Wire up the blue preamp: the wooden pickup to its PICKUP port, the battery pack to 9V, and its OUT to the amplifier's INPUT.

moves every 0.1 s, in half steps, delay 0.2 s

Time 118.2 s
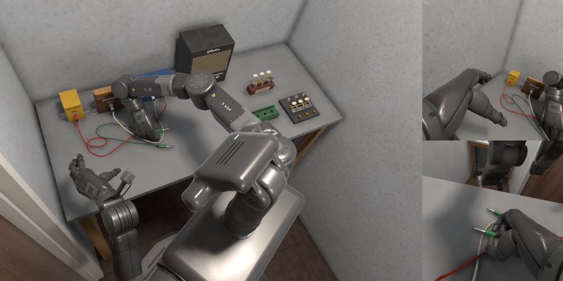C557 R485762417543589512527500404004t518532607i518558608m506544574r490540566l479539560e519689413 L446722359499561580596523484096t515512623i521394624m504394625r487393622l472396602e485750257

Rt501516492i503486491r500500497l500500497
R502500500t501517491i503485490m500500497r500500497l501500497
R502486500502498500500t501516492i503485491m500500497r500500497l501500497
R504472501504492499500m500500497r500500497
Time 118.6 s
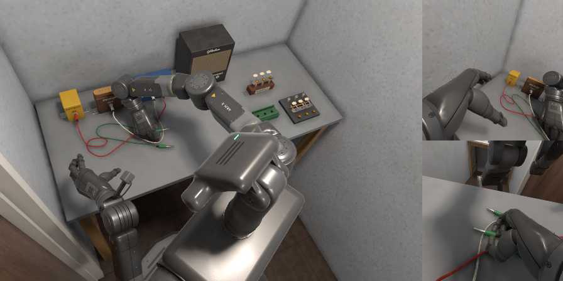C557 R485762417543589512527500404002t518533606i519556607m506544572r490540564l479539557e519689413 L446722359499561580596523484096t515512623i521394624m504394625r487393622l472396602e485750257

R507456507510482499500t501514493i503486493m500500497r500500497l500500498
R512452515518472500500t501510495i502490495m500500497r500500497l500500498
R517454522524460501500t500507496i501492496m500500497l500500498
R522464527529452504500m500500497r500501497l500501498
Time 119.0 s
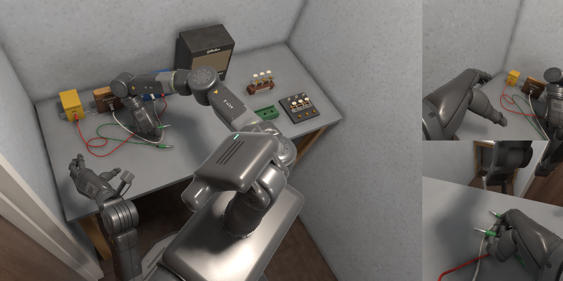C557 R486757418542589520535504406001t518534606i518556608m506544568r491540560l479539554e521686415 L446722359499561580596523484096t515512623i521394624m504394625r487393622l472396602e485750257

R524472531531448506500m500500497
R526476531532448510500l500501499e533450522
R526482529528446512500m500501498r499501499l500501499
R526486529522446515500
